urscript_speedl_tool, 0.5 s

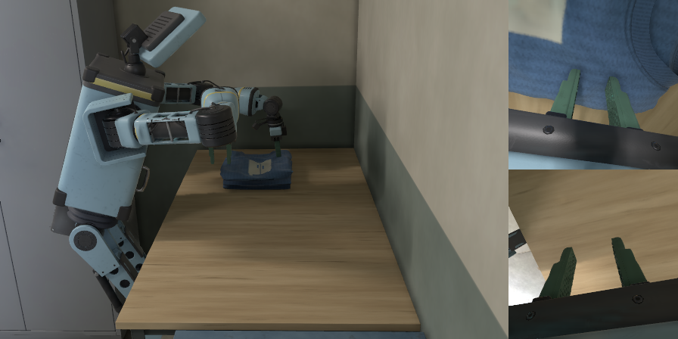R -129 599 1743, -1 100 8, 100 1 -6, 44. L 82 749 2252, 9 100 0, 3 0 100, 32. Base. Camera 831, -1 34 94, 100 3 0

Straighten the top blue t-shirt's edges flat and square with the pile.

speedl(in_tool([0.000, 0.000, 0.000, 0.00, 0.00, 0.00]), a=5) # right
rq_move(154) # right
speedl(in_tool([-0.033, -0.112, -0.020, 0.00, 0.01, 0.00]), a=5) # left
rq_move(77) # left
set_base([0.000, 0.000, 0.000])
